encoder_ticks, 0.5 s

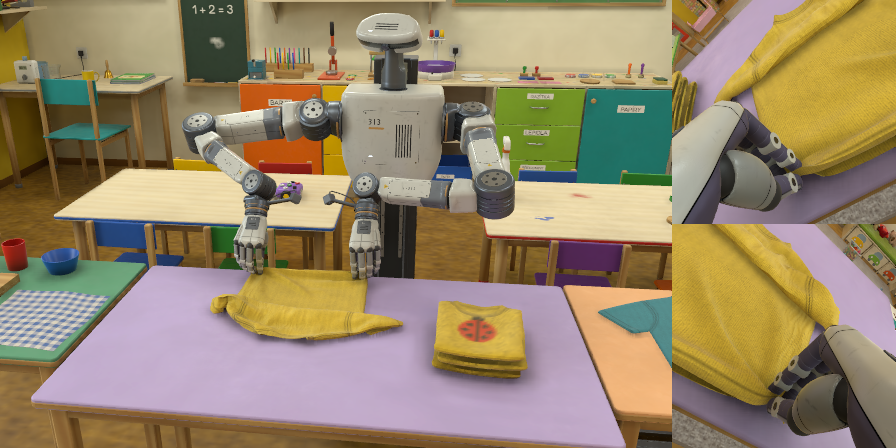R joints 45 83 -69 131 33 -54 66, 443 -320 26, 4 0 -100, 100 0 4, 0, tips 15 37 125, 21 51 126, 3 49 125, -12 47 121, -27 49 110. L joints 73 11 -97 114 32 -97 103, 442 -61 27, 4 0 -100, -100 0 -4, 0, tips 16 -36 125, 22 -50 126, 3 -50 125, -12 -47 122, -28 -49 109. Torso joints 578. Camera 1933 89 752, -92 -13 -37, -13 99 -1
2560,2992,1261,3543,2427,1434,2801,0,15,37,125,21,51,126,3,49,125,-12,47,121,-27,49,110,2874,2170,947,3342,2416,939,3216,0,16,-36,125,22,-50,126,3,-50,125,-12,-47,122,-28,-49,109,578

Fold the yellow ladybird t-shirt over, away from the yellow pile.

2554,3002,1258,3554,2418,1438,2811,0,19,67,110,19,33,117,5,41,121,-12,47,121,-27,49,110,2870,2167,947,3350,2415,929,3222,0,19,-69,110,19,-33,118,5,-42,121,-12,-47,122,-28,-49,109,579
